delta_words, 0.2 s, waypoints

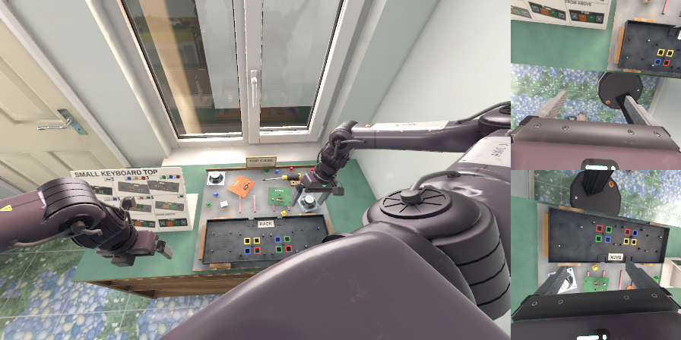R 191 629 353, -25 94 -22, -93 -29 -20, 110. L -296 559 147, 0 100 0, 100 0 5, 110. Base. Head -33 51. Camera 843, 0 78 63, 100 0 0

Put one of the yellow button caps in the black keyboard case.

R left 26 down 8 near 3 tipnear 2 ccw 3 L right 0 B500500500
